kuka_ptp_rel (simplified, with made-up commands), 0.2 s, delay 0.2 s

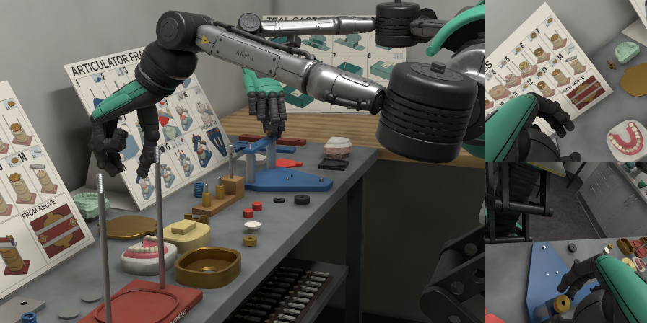R joints 102 36 -93 70 128 -93 -97, 527 -141 100, 1 0 -100, -65 76 -1, 29, tips 15 25 124, 24 68 125, 6 69 125, -10 40 66, -21 40 59. L joints 85 87 -62 102 82 -67 16, 527 441 174, 0 0 -100, -100 1 0, 28, tips 15 -26 124, 23 -69 125, 6 -68 125, -10 -40 66, -21 -39 59. Torso joints 200. Base. Camera -33 1378 479, 37 -89 -27, -93 -38 -1

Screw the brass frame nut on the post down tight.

R: PTP_REL {A1 0.02, A2 -0.07, A3 -0.04, A4 -0.06, A5 0.02, A6 0.01, A7 0.01}
R: GRIP(28.8)
L: PTP_REL {A1 -0.02, A2 -0.01, A3 -0.02, A4 -0.08, A5 0.04, A6 0.04, A7 -0.07}
L: GRIP(28.3)
